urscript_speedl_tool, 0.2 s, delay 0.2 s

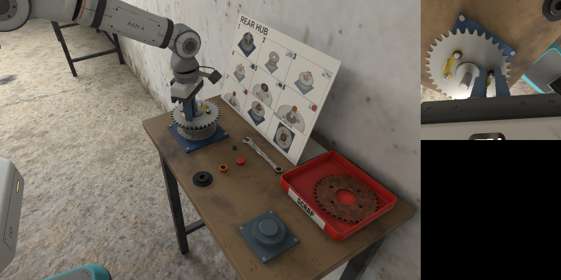R -80 509 712, 0 100 0, -38 0 -92, 12. Base. Camera 605, -3 65 76, 100 4 0

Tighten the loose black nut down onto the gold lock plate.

speedl(in_tool([-0.002, 0.011, -0.002, 0.00, 0.00, 2.23]), a=5)
rq_move(234)
set_base([0.000, 0.000, 0.00])
